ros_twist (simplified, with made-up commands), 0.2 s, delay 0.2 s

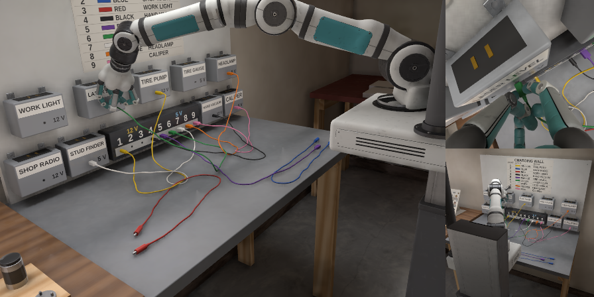R 841 360 245, 58 -2 -82, -82 -2 -58, 39, tips 0 28 100, 12 5 144, 16 22 109, -16 22 108, -12 4 144. Base. Camera -191 1038 526, 60 -71 -36, -78 -63 -5

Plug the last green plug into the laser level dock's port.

twist: {linear: {x: 0.000, y: 0.003, z: -0.020}, angular: {x: 0.00, y: 0.00, z: 0.00}}
gripper: {position: 0.039}
thumb: {thumb_x: 0.000, thumb_y: 0.000, thumb_z: 0.000}
index: {index_x: 0.000, index_y: 0.000, index_z: 0.000}
middle: {middle_x: 0.000, middle_y: 0.000, middle_z: 0.000}
ring: {ring_x: 0.000, ring_y: 0.000, ring_z: 0.000}
little: {little_x: 0.000, little_y: 0.000, little_z: 0.000}
cmd_vel: {linear: {x: 0.000, y: 0.000}, angular: {z: 0.00}}
